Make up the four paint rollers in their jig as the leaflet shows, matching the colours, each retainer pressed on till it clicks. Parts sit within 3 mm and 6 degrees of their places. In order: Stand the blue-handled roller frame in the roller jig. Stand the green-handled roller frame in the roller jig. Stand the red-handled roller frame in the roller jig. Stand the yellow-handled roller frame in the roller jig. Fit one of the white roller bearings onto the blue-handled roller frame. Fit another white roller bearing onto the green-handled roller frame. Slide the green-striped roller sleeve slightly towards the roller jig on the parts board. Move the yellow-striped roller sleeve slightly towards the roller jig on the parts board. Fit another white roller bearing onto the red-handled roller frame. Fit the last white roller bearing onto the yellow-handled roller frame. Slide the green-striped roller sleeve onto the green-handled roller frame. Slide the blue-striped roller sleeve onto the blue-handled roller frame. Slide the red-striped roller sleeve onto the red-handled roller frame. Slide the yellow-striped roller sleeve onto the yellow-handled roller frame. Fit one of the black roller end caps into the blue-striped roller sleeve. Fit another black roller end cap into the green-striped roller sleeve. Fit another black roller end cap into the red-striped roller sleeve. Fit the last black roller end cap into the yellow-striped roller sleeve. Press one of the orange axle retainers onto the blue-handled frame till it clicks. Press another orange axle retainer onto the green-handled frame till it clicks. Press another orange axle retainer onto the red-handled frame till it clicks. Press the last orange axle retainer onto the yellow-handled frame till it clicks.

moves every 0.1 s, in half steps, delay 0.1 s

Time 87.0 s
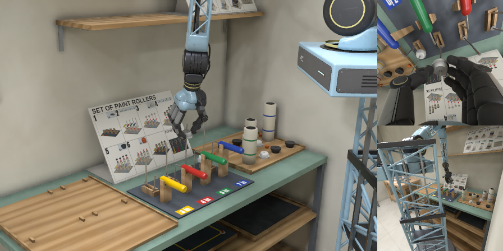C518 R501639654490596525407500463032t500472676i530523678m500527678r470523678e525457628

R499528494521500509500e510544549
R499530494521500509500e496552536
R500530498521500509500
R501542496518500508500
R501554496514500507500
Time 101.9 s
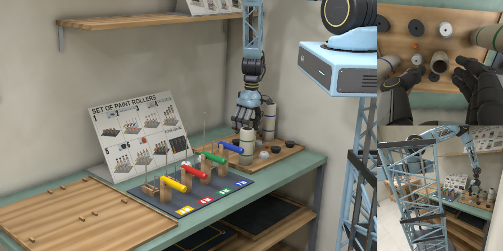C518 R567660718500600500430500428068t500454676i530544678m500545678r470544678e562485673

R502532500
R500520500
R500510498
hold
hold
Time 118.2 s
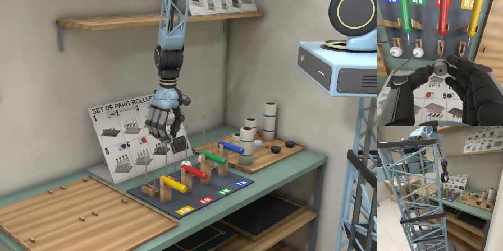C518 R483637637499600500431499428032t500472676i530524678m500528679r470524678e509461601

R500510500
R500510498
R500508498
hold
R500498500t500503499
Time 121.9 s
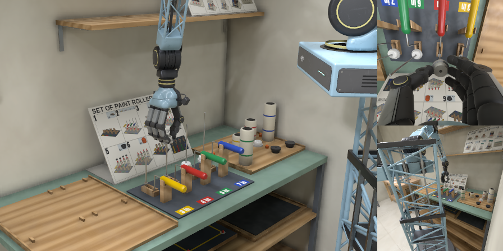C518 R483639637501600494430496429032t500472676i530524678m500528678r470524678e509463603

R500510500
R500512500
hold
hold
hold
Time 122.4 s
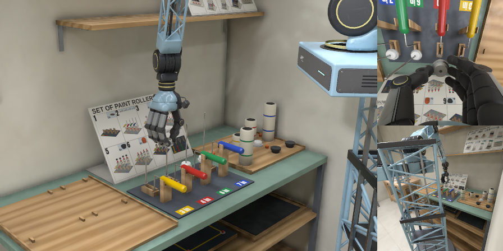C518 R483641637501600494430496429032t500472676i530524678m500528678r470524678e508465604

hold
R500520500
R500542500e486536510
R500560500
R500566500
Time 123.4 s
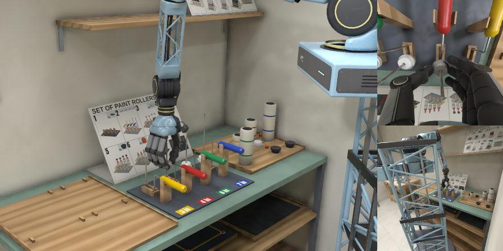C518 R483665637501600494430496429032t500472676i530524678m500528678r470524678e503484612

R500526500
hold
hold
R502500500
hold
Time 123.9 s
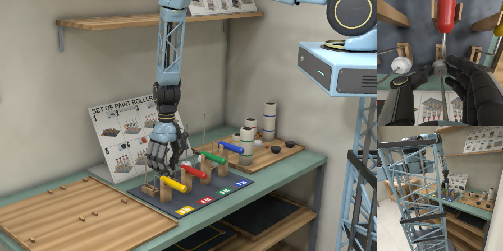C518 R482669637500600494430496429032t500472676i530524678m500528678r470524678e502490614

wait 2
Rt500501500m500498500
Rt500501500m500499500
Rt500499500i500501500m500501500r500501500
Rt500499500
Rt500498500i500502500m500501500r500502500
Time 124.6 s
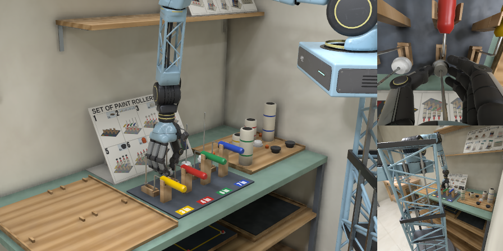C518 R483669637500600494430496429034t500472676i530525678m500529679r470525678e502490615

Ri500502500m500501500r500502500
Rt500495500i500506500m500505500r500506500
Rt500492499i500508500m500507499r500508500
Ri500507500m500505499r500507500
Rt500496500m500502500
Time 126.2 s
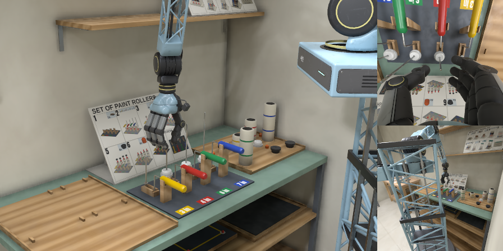C518 R484640638500600494430496429048t500463676i530534678m500535678r470534678e509464605

R553418551504506499500
R559430558502506501500
R567440564502508501500
R572450569504508501500
R573462571506508501500e542470531
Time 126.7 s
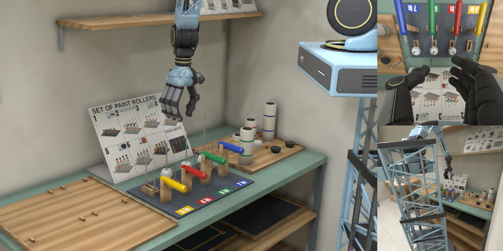C518 R498619652498600498426497432048t500463676i530534678m500535678r470534678e522446608

R575476572504508501500e540480538
R578488574504510501500
R580496577506510501500
R580498577507510502500
R580498575505510503500
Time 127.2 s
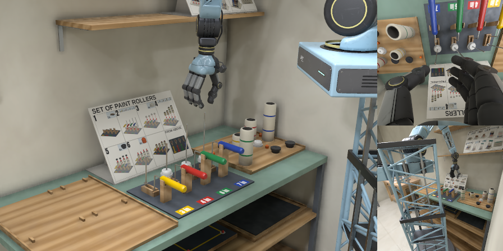C518 R518613672496600503421499439048t500463676i530534678m500535678r470534678e535440621

R580500575505508503500
R578500576507508502500e555500557
R578498576507510502500e554502553
R578498576507510502500e558504552
R580500575507508502500e560506553
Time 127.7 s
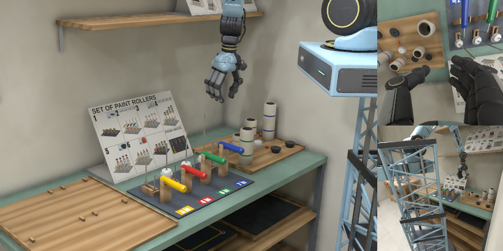C518 R539613693494599508416499446048t500463676i530534678m500535678r470534678e550440637

R580502575505508503500
R580504575505510503500
R579514573507510502500
R576524574507508502500
R573536571505508503500
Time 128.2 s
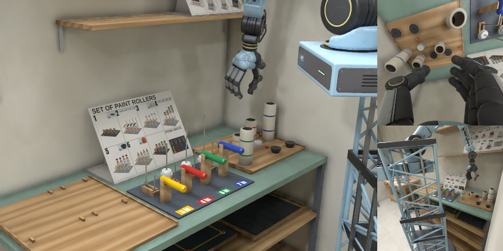C518 R560615714492599514412500453048t500463676i530534678m500535678r470534678e567443652

R570546567505508503500
R561552557507508502500e559550556
R550552545e551548547
R534544531504504501500
R522532522
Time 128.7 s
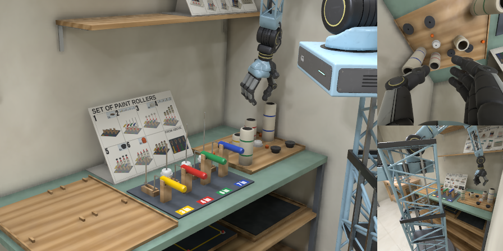C518 R578627731492598518409500459048t500463676i530534678m500535678r470534678e582455667

R511518510
hold
R500500500
hold
hold
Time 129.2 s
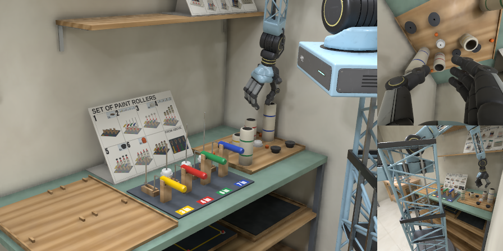C518 R581632734492598519408500460048t500463676i530534678m500535678r470534678e586459670

hold
hold
hold
R500518500
R500542500
R500570500
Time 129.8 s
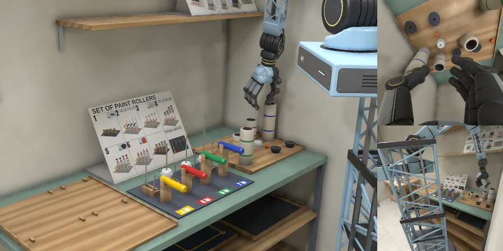C518 R581633734492598519408500460048t500463676i530534678m500535678r470534678e587461671

R500588502
R500600500
R500600500
R502590500
R500574500
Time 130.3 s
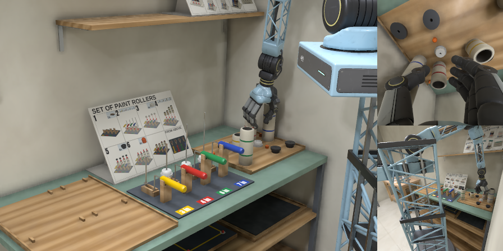C518 R581656734492598519408500460048t500463676i530534678m500535678r470534678e592480681

R502550500
R500530498
R500514500
hold
hold
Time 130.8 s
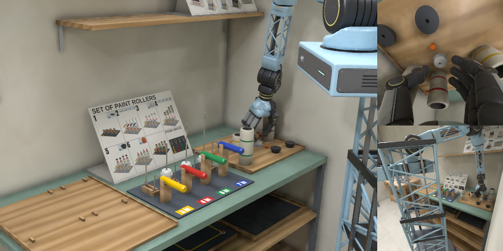C518 R581669734492598519408500460048t500463676i530534678m500535678r470534678e596492685

hold
hold
R500516500
R500534500
R502538500
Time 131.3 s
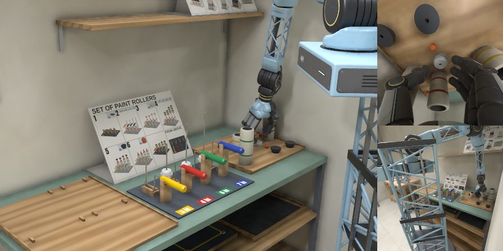C518 R581672734492598519408500460048t500463676i530534678m500535678r470534678e596495686

R501528498
R500512498
R498504499
hold
R500500500
Rt500502500i500499500m500497500r500498500
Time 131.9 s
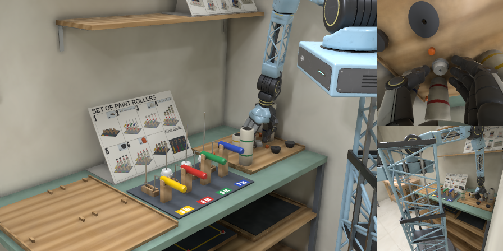C518 R581676734491598519408500460048t500463676i530534678m500535678r470534678e597498687

Rt500506500i500496500m500494500r500495500
hold
Rt500506500i500495500m500494500r500495500
Rt500506500i500496500m500494500r500495500
Ri500496500r500495500
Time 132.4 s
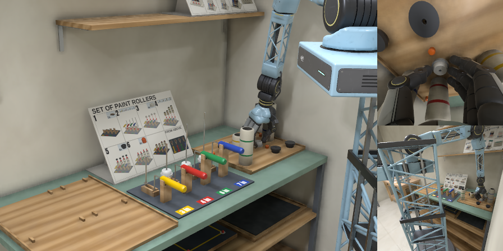C518 R581676734491598519408500460035t500469676i530530678m500528678r470529678e597498687

Rt500501499i500496500m500499499
Rt500503499i500501500m500498499r500500499
Rt500506498i500500499m500496499r500500499
Rt500508497i500499499m500494498r500499499
hold
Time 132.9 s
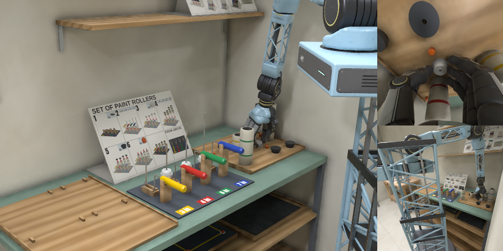C518 R581676734491598519408500460032t500472676i530527677m500527678r470525677e597498687

Rt500506498i500498500m500493498r500498500
hold
Rt500505499m500492498
hold
R500496500
R500480498
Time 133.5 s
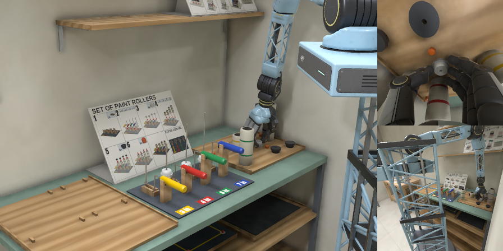C518 R581676734491598519408500460031t500474675i530525677m500528678r470523677e597498687

R495458495
R482434484
R468418471500498500500
R458412461500496500500
R454414456498496500500
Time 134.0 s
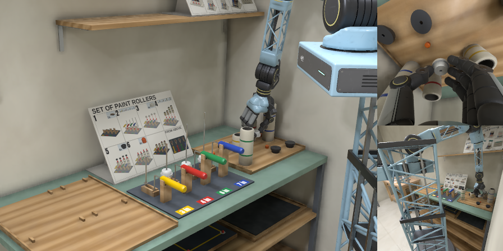C518 R576661730491598520409500459031t500474675i530525677m500528678r470523677e595486683

R451416452498496500500
R449416453498494499500
R449416453
R449416453500496500500
R449418451500494500500
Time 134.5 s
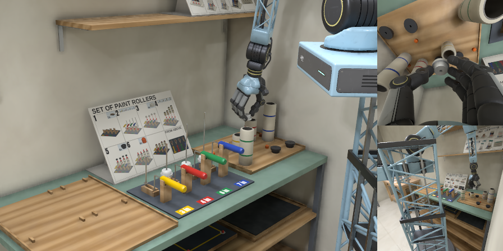C518 R563638717490598519411500455031t500474675i530525677m500528678r470523677e584463672

R447420449
R439428445498496499500e431434426
R434438440498494499500e431442426
R431448436500492500500e433454428
R426460433500492500500e436462429
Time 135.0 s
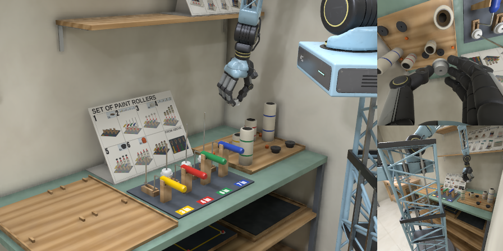C518 R547618702489598519413500451031t500474675i530525677m500528678r470523677e571444654

R423472430500492500500
R421484427498492499500
R420494425498494499500
R419498427500494500500
R421500427500492500500
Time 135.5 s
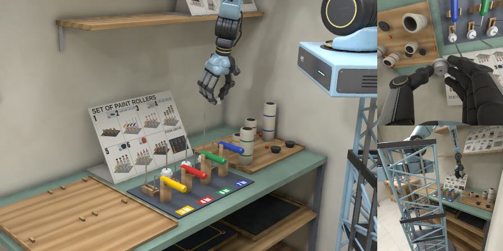C518 R526613683488598518417500445031t500474675i530525677m500528678r470523677e555437637

R422500426500492500500
R420498425500492500500
R420498425500492500500m500491498
R421500427500492500500
R421502427500492500500
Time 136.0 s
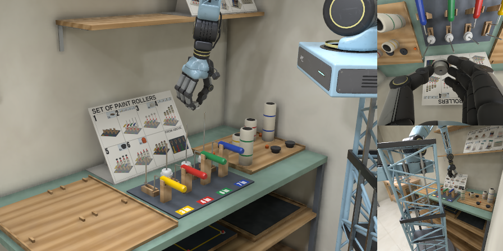C518 R505613662487598517421500439031t500474675i530525677m500528678r470523677e539436620

R421506427500492500500e437512417
R421510427500492500500
R421522427500492500500
R425534430500494500500
R429546435500494500500
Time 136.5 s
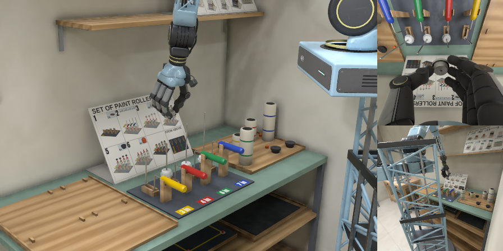C518 R484617642486598515425500433031t500473675i530525677m500528678r470523677e522441599

R434556438500494502500
R439566445500494502500
R445572452500494502500
R455568457
R465558465500496500500
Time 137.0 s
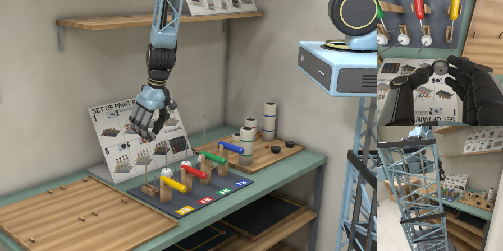C518 R466635626485598515429500430031t500473675i530525677m500528678r470523677e506459588

R476540477
R484524485
R493510496
hold
hold
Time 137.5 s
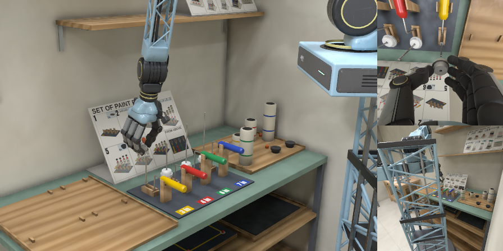C518 R462642622485598515430500429031t500473675i530525677m500528678r470523677e502466585

R502500500
hold
R500500500
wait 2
R502500500
R505502497499500502500
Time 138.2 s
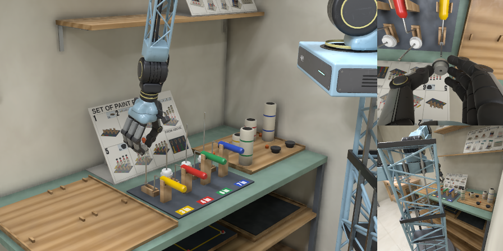C518 R462642622485598515430500429031t500473675i530525677m500528678r470523677e502465586

R509502494
R509502496499498502500
R508500492499498502500
R508500492499500502500
R510502491497500503500
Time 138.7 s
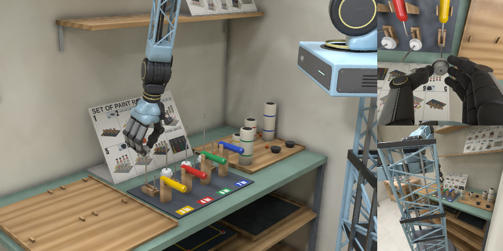C518 R464642621483598514430498428031t500473675i530525677m500528678r470523677e505464594

R511502493
R509502494499500504500
R506500490t500505499m500490497
R505502497499500502500
R502504500
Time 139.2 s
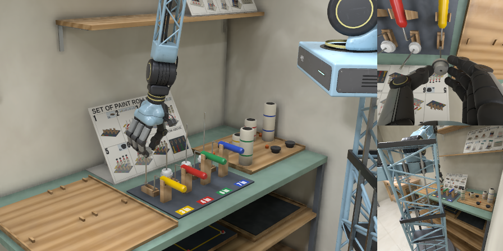C518 R466643619481597513430496428031t500473675i530525677m500528678r470523677e509463604

R500508500
R500510500
R500512500
R500512500
R500510500
